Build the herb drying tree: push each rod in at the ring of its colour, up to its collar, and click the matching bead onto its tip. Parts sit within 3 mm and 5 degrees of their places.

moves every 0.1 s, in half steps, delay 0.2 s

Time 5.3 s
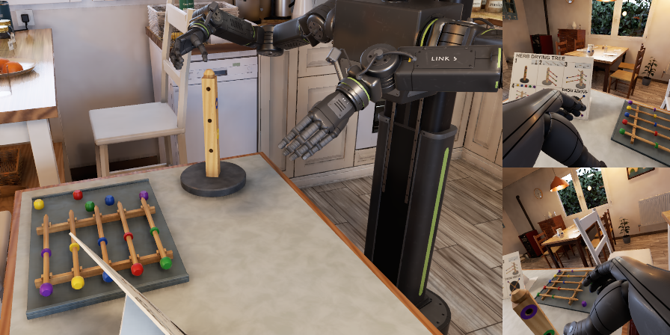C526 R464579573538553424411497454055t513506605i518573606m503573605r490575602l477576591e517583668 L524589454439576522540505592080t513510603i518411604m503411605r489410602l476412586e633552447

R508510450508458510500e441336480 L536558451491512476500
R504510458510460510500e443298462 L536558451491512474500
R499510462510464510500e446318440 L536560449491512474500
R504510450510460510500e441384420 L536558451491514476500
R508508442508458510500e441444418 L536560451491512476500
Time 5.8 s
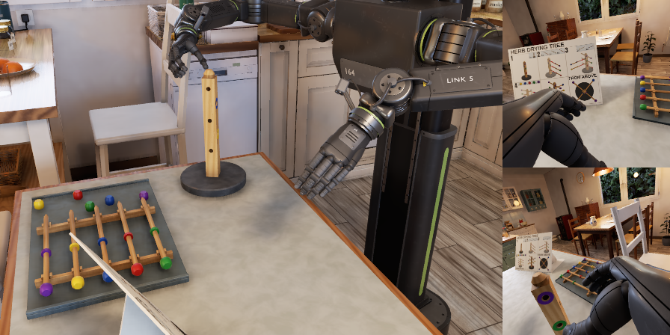C526 R465582564555561443431495428056t513505605i518573606m503573605r490575602l477576591e505550662 L532603444456587522549503587080t513510603i518411604m503411605r489410602l476412586e637554448

R508508444508458510500e445480422 L534556453491512476500
R508508450508458510500e451492426 L523538469493508484500
R510508452508458510500e453498424 L513516484
R512508452508458508500e457498420
R512508452508458508500e461496416
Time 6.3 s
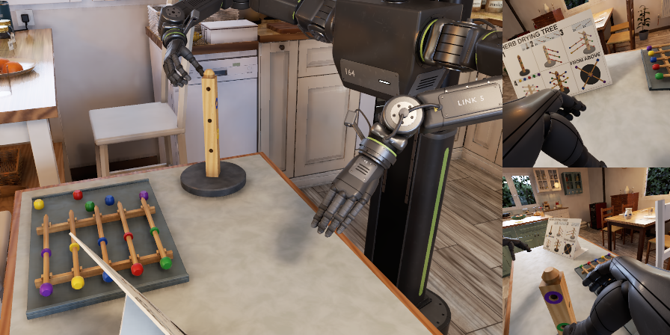C526 R467584552565569467458496409056t513505605i518573606m503573605r490575602l477576591e493542645 L538613435471594519556500583080t513510603i518411604m503411605r489410602l476412586e638555448

R512508452508458508500e465496413
R512506456506460510500 L502498502
R509504470504472506500
hold
R502500498
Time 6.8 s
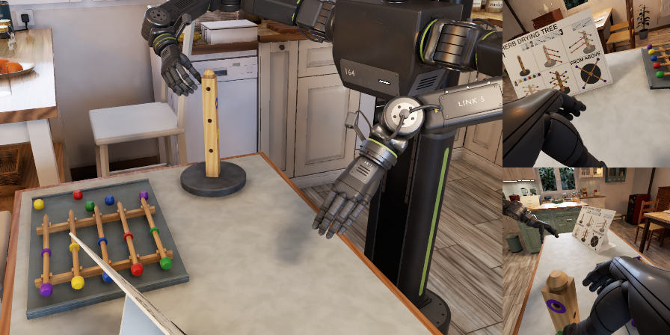C526 R469586543567574491487500401056t513505605i518573606m503573605r490575602l477576591e486541628 L538614435471594519556500583080t513510603i518411604m503410605r489410602l476412586e638555448

hold
hold
hold
hold
R504498502
hold
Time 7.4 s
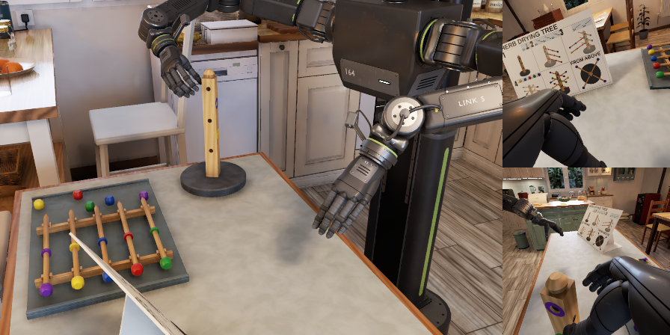C526 R469586543567574492489500401056t513505605i518573606m503573605r490575602l477576591e486541627 L538613435471594519556500583080t513510603i518411604m503411605r489410602l476412586e638555448

hold
hold
hold
R497488526500516500500
R492478552500530500500
R487468574500542500500
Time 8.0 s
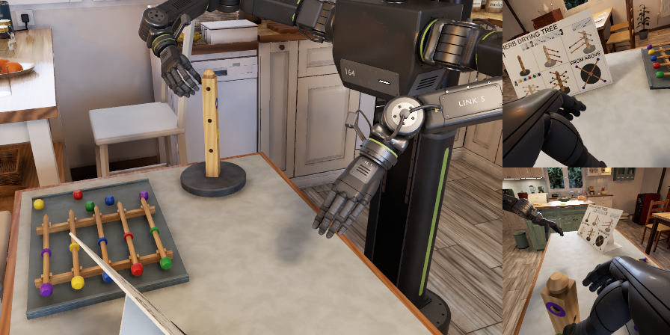C526 R469586543567574491487500401056t513505605i518573606m503573605r490575602l477576591e486541628 L538613435471594519556500583080t513510603i518411604m503411605r489410602l476412586e638555448

R487466578500544502500
R487466576500546500500
R489470568500542500500
R494478548500530500500
hold
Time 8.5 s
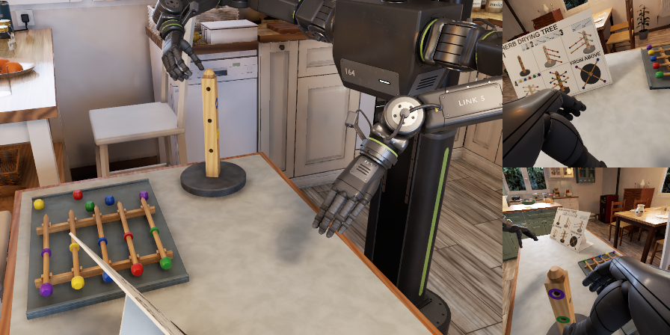C526 R466579559560574470455500411056t513505605i518573606m503573605r490575602l477576591e496543650 L538613435471594519556500583080t513510603i518411604m503411605r489410602l476412586e638555448

hold
hold
hold
hold
R500498504
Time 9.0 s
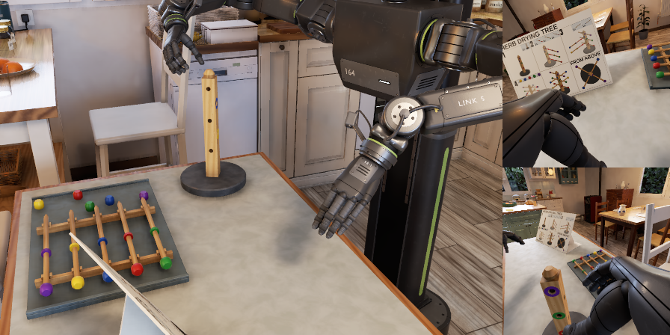C526 R465578561558574466449500414056t513505605i518573606m503573605r490575602l477576591e499544654 L538613435471594519556500583080t513510603i518411604m503411605r489410602l476412586e638555448

R496498512500502500500
R489498524500506500500
R483496535498508502500e513506519
R478496549498510502500e517506523
R476498559498512502500e521510527
R475502567498514500500e525518531
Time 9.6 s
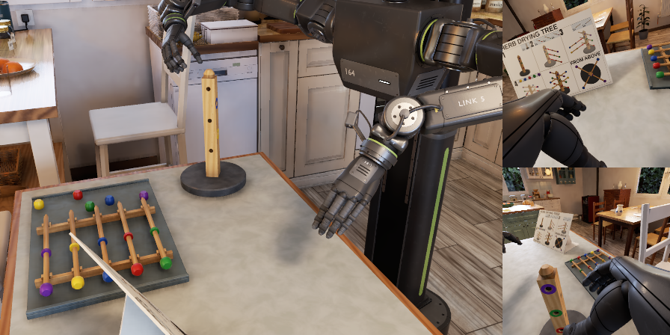C526 R463578565556574464446499416056t513505605i518573606m503573605r490575602l477576591e501546657 L538613435471594519556500583080t513510603i518411604m503410605r489410602l476412586e638555448

R473506569494516498500e527528533
R475512569492514496500e525540531
R482520563490512494500e521548525
R486528552490508494500e513558521
R493536536488504492500
